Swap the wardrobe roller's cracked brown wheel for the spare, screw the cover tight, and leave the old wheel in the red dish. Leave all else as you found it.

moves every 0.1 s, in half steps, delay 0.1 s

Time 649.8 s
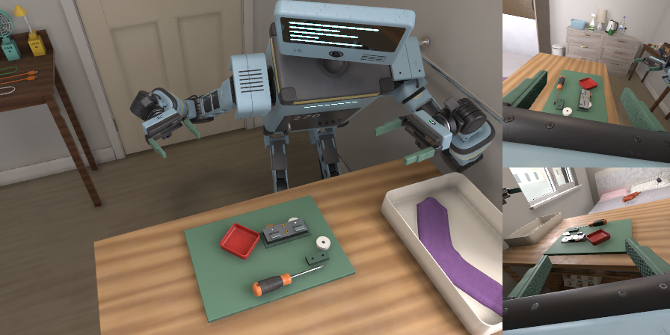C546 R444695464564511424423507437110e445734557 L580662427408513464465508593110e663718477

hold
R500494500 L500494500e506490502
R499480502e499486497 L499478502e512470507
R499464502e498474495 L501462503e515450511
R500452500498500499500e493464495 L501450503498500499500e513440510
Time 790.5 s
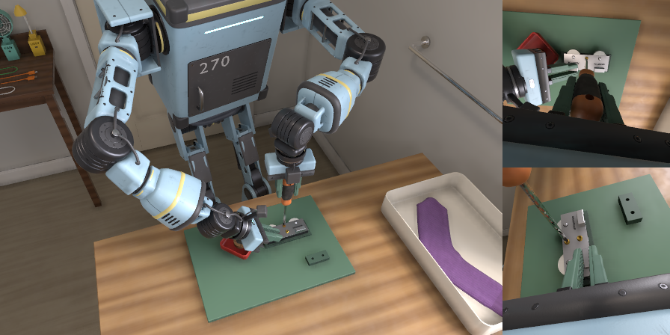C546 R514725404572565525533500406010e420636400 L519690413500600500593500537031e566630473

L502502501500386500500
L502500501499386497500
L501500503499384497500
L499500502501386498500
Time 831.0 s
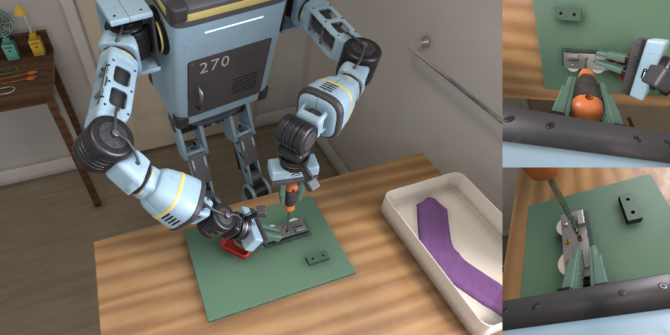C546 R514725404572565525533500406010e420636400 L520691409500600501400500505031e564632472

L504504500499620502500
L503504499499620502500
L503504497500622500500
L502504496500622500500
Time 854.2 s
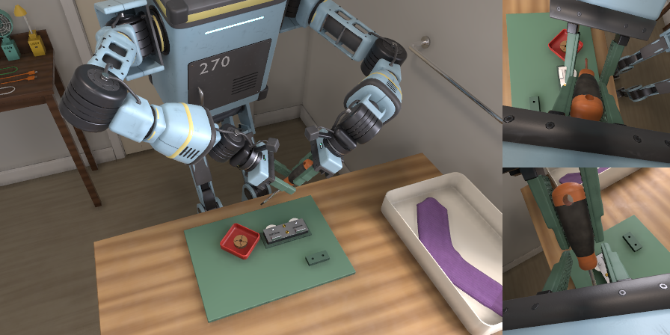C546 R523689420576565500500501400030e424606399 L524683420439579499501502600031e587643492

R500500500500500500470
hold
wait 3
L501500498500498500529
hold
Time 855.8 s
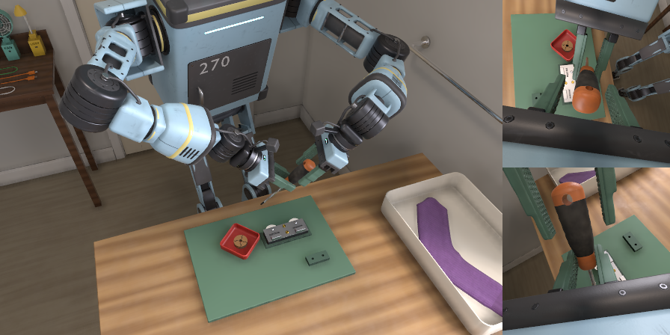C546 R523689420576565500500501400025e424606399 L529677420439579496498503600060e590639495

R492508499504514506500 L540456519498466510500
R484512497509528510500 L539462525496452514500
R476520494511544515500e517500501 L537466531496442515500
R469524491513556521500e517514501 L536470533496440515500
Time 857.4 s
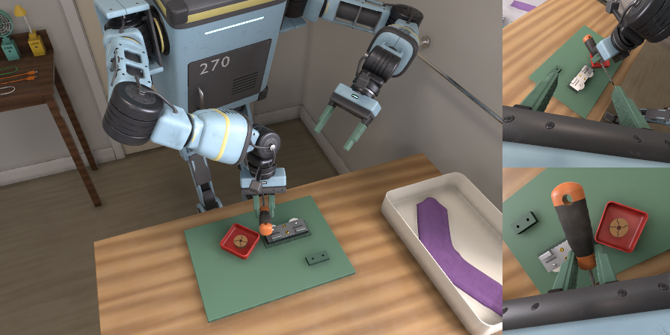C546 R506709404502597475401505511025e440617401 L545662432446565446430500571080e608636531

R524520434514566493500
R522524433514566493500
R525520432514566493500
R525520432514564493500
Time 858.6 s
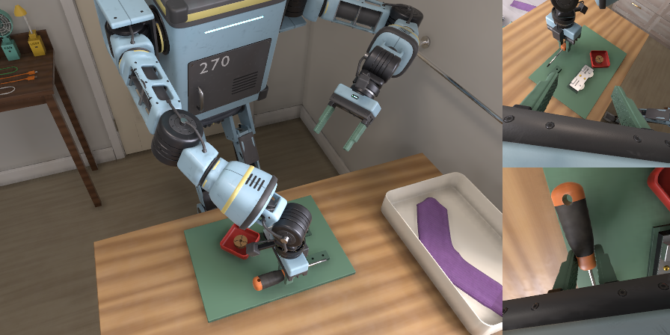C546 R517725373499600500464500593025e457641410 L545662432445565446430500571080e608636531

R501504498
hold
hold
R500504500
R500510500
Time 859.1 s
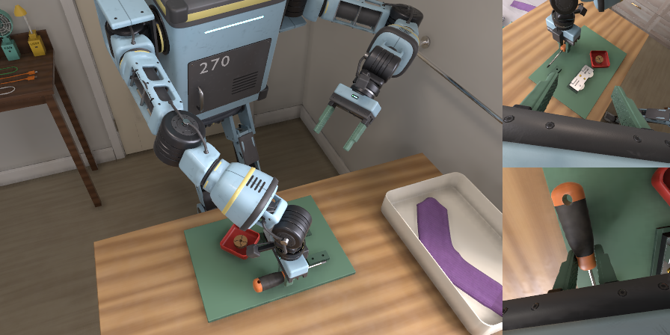C546 R517726373499600500463500593025e457641411 L545662432445564446430500571080e608636531

R499516502
R500518500
R500518500
R500516500
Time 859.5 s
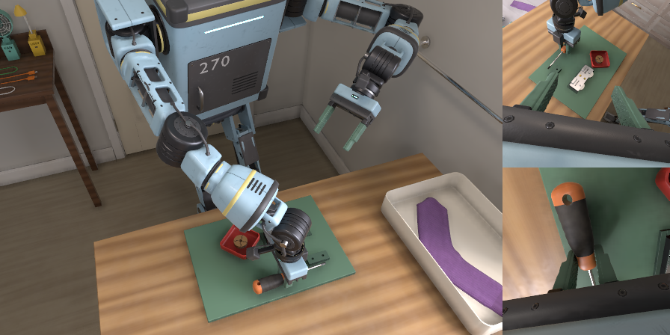C546 R517729373499600500463500593025e458644412 L545662432445564446430500571080e608636531

R500512500
hold
R501502498
R500502500501500498521
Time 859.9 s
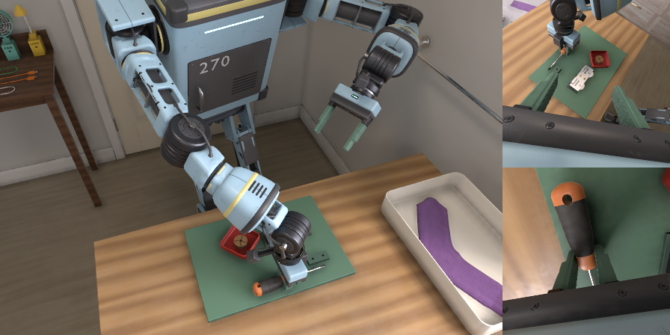C546 R517731373499600500463500593025e460645414 L545662432445564446430500571080e608636531

hold
hold
hold
hold
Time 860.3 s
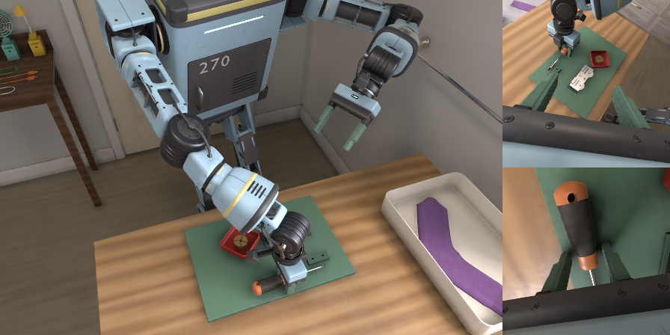C546 R517731373500600500463500593046e459645414 L545662432445564446430500571080e608636531

hold
R501488498
R501470498
R498448499497496501500
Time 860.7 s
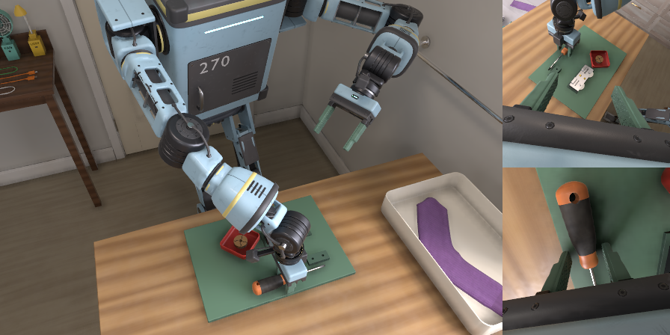C546 R517728373500600500463500593046e458643412 L545662432445564446430500571080e608636531

R496436500494488504524e473444471
R492432499484468506500
R487438499476450511500
R483442499470436513500
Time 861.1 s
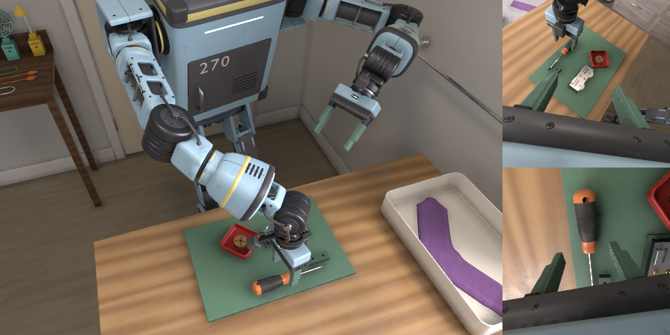C546 R516715373496599488444508582070e451631406 L545662432445564446430500571080e608636531

R483444499469430517500
R484446497467428516500e475436487
R487446499465426515500e473432491
R487444499465426515500
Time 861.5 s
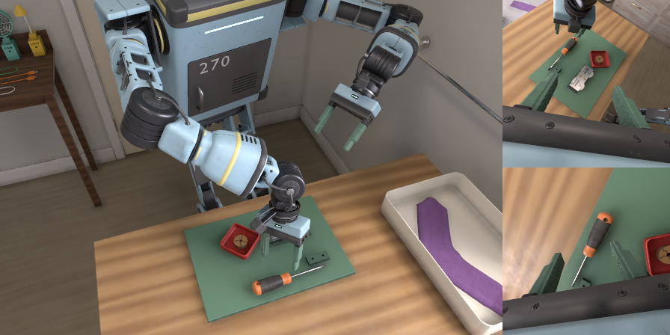C546 R512702372498592461409514538070e445617402 L545662432445564446430500571080e608635531

R488446502467426516500
R488446502467428516500e456460492
R492448503470434515500e451470492
R495460502476448511500e461478494
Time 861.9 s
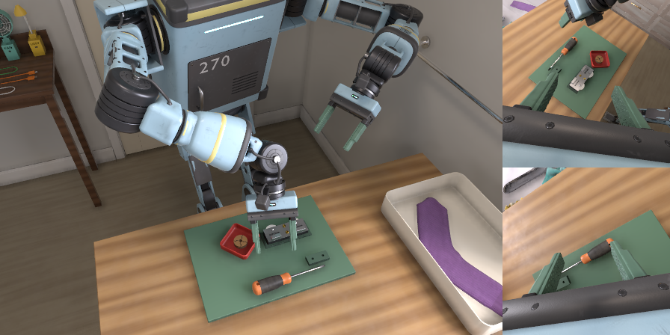C546 R510692373512582444401507489070e438609401 L545662432445564446430500571080e608635531

R497474501483466508500e469490496
R499488502492484503500
R500496500
R500502500500500500500
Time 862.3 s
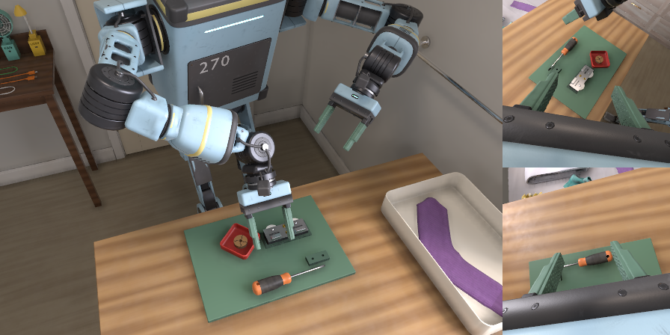C546 R510687373521576439406499467070e432606400 L545662432445564446430500571080e608635531

hold
hold
hold
hold
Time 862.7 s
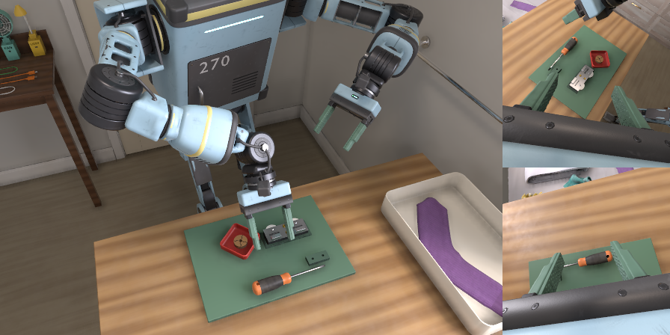C546 R509687373521576439406499467070e432606400 L545662432445564446430500571080e608635531

hold
hold
hold
hold
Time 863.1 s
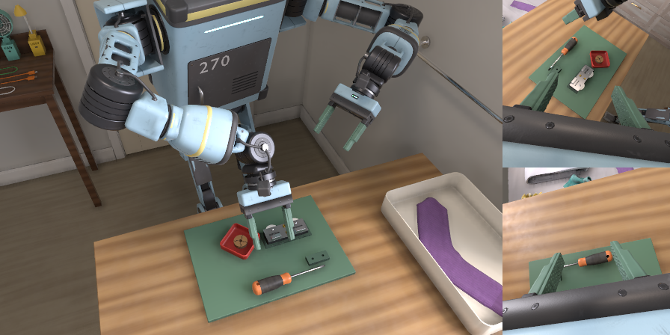C546 R509687373521576439406499467070e432606400 L545662432445564446430500571080e608635531

done
